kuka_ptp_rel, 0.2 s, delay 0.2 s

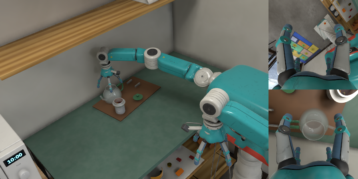R joints 50 93 -54 33 -80 93 160, 304 -809 134, -1 -1 -100, 89 -45 -1, 126, tips 0 -72 123, 73 0 123, 0 72 123, -73 0 123. L joints 113 39 -63 84 -65 109 -14, 413 71 344, 0 0 -100, 0 -100 0, 126, tips 0 73 123, 73 0 123, 0 -73 123, -73 0 123. Torso joints 427. Base. Camera 949 484 1109, -43 -68 -59, -79 60 -12

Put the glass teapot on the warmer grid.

R: PTP_REL {A1 -4.31, A2 -0.83, A3 -0.04, A4 1.60, A5 2.51, A6 -3.93, A7 0.68}
L: PTP_REL {A1 0.00, A2 0.06, A3 0.02, A4 0.09, A5 0.02, A6 -0.01, A7 0.04}
